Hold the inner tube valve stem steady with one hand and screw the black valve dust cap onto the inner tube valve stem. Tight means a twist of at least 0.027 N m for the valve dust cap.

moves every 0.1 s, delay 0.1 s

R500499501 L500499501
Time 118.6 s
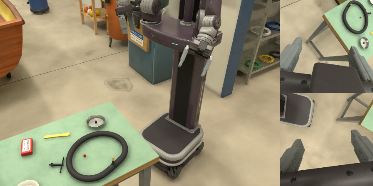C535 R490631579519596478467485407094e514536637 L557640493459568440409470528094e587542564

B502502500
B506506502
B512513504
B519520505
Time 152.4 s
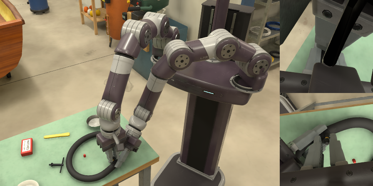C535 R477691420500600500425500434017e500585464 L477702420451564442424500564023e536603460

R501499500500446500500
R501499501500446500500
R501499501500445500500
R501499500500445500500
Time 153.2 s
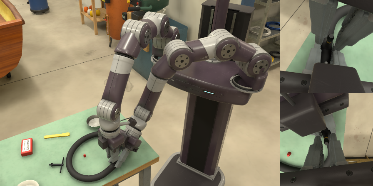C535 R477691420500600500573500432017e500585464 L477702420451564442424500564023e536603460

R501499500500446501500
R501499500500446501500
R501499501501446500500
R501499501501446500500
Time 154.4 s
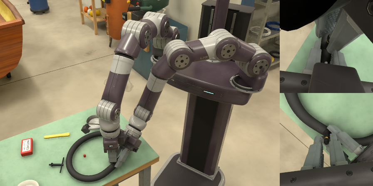C535 R477691420500600501484499599017e500585464 L477702420451564442424500564023e536603460

R501499500500445500500
R502499500499458500500
R502499500499480500500
hold
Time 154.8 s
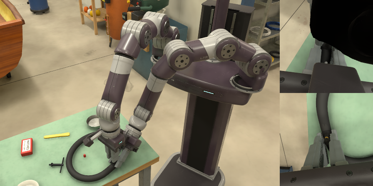C535 R477691420501600500425500566017e500585464 L477702420451564442424500564023e536603460

hold
R501499501500501501483
hold
hold
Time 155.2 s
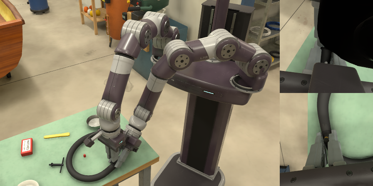C535 R477691420500600500424500565009e500585464 L477702420451564442424500564023e536603460

R501498500500500500500
R501498500500512500500
R501499500500534500500
R501499500500550500500
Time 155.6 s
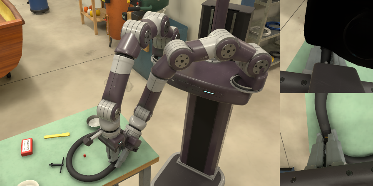C535 R477691420500600500434500576009e500585464 L477702420451564442424500564023e536603460

R501498500500554500500
R501498501500554500500
R501499501500554500500
R501499501500554500500
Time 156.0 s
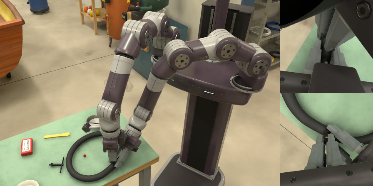C535 R477691420500600500510500599009e500585464 L477702420451564442424500565023e536603460

R501499501500554500500
R501499501500554500500
R501499501500554499500
R501499501500554499500
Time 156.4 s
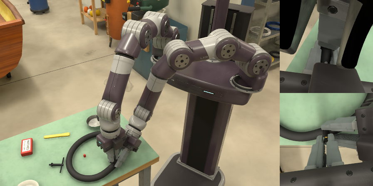C535 R477691420500600500586500551009e500585464 L477702420451564442424500565023e536603460

R501499501500555500500
R502499501500555500500
R502498501500554500500
R502498501500554499500
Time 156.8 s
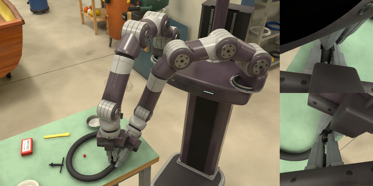C535 R477692420500600500598500480009e500585464 L477702420451564441424500565023e536603460

R502499501500554499500
R501499501500554499500
R501499501500554499500
R502499501500554500500
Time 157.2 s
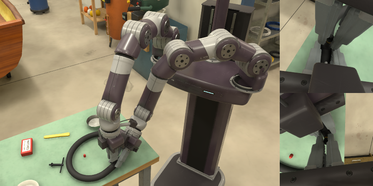C535 R476692420500600500552500415009e500585464 L477702420451564441424500564023e536603460

R502498501500554500500
R502498501500554499500
R502499501500554499500
R502499500500554500500
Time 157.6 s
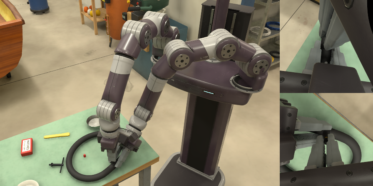C535 R477692420500600500472500404009e500585464 L477702420451564442424500564023e536603460

R502498500500555500500
R502498500500555500500
R502499500500554500500
R502499500499554500500
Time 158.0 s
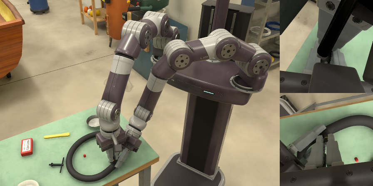C535 R477692420500600501410500456009e500585464 L477702420451564442423500564023e536603460

R501498500499554500500
R501498500500542500500
R501499500500520500500
hold
